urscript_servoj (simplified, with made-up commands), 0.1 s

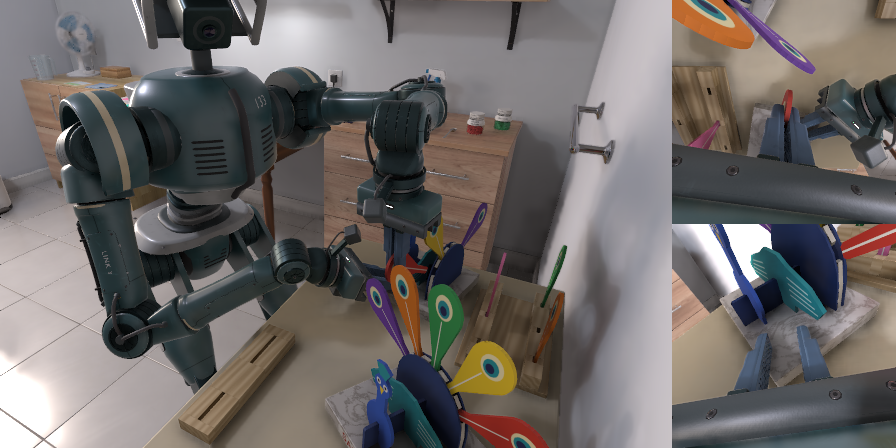R joints 19 9 -44 112 -143 52 -14, 417 119 34, 39 83 -40, 90 -43 0, 28. L joints 99 10 -87 75 -85 101 -21, 496 20 160, 0 9 -100, -100 -7 0, 3. Torso joints 268. Base. Camera 797 -423 506, -61 63 -47, 71 70 1
right: servoj([0.3256, 0.1644, -0.7736, 1.9539, -2.4984, 0.9161, -0.2471])
right: rq_move(191)
left: servoj([1.7200, 0.1759, -1.5158, 1.3052, -1.4822, 1.7707, -0.3639])
left: rq_move(248)
set_torso([0.268])
set_base([0.000, 0.000, 0.0000])

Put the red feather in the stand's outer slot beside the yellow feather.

right: servoj([0.3258, 0.1642, -0.7782, 1.9395, -2.5023, 0.9275, -0.2455])
left: servoj([1.7220, 0.1752, -1.5296, 1.2759, -1.4836, 1.7588, -0.3937])
left: rq_move(255)
set_base([0.000, 0.000, 0.0001])
